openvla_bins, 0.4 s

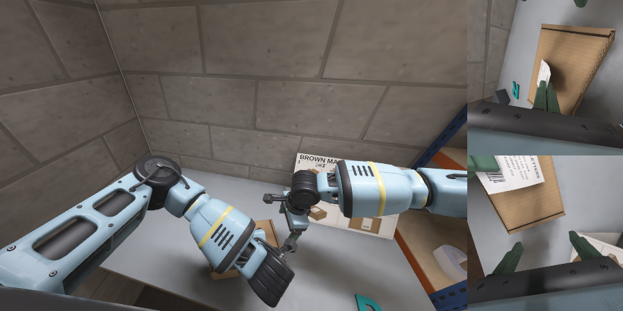R 184 241 544, -1 75 66, -3 -66 75, 92. L 54 280 507, -8 22 97, 10 97 -21, 0. Base. Camera 659, 0 -81 -58

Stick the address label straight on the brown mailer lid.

128 128 128 128 128 128 213 129 149 139 128 129 129 1 128 128 128
